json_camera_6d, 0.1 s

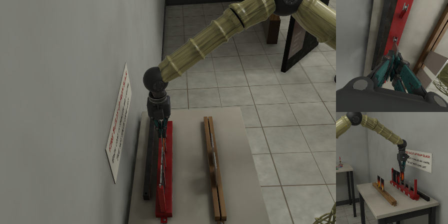R -23 71 1206, 8 78 63, 100 -5 -6, 3. Base. Camera 1009, -7 -77 -63
{"arm": {"position": [-0.023, 0.071, 1.206], "rotation": [0.016, -0.629, 0.778, 0.997, -0.049, -0.060], "gripper": 0.003}, "base": [0.000, 0.000, 0.000]}

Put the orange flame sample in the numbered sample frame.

{"arm": {"position": [-0.020, 0.095, 1.225], "rotation": [0.017, -0.622, 0.783, 0.997, -0.048, -0.060], "gripper": 0.000}, "base": [0.000, 0.000, 0.000]}
